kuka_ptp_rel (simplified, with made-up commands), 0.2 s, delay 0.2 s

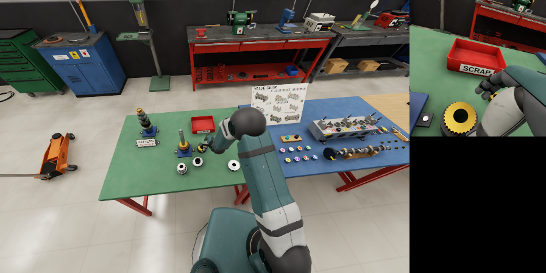R joints -35 52 109 -26 39, 526 362 55, -3 44 -90, 100 8 0, 78, tips 15 0 125, 21 93 126, 4 94 125. Torso joints 696. Base. Camera 12 196 842, 59 19 -79, 30 -95 0

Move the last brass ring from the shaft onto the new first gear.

GRIP(77.8)
SET_thumb({thumb_x 0.0, thumb_y -1.0, thumb_z 0.0})
SET_index({index_x -0.5, index_y 1.4, index_z 0.1})
SET_middle({middle_x 0.0, middle_y -3.1, middle_z -0.5})
